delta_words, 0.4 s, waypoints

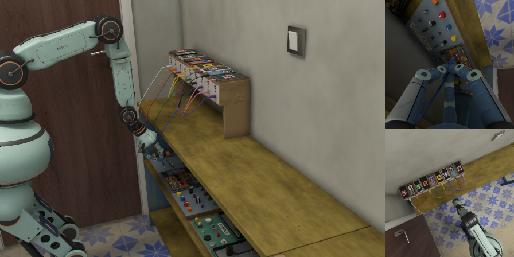R -182 809 1702, 45 88 16, -71 25 66, 0, tips 0 -8 148, 6 2 147, -8 4 149. Base. Camera 1460, -2 37 93, 100 5 0

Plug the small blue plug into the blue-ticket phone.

R left 5 up 17 near 2t500509496i490495495m512493493 B500500500
